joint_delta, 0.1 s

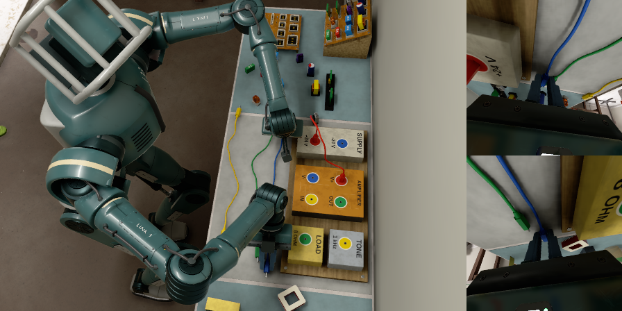R joints 93 37 -113 101 -103 94 -26, 451 -259 822, -1 -47 -88, 100 1 -1, 14. L joints 97 17 -116 91 -92 93 -19, 462 149 833, 0 47 -88, -100 2 0, 14. Torso joints 334. Base. Camera 482 -697 2070, -11 51 -85, 99 12 -5

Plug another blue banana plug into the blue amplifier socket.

R527524525518528511487486 L545530535524535525485486 B500500500
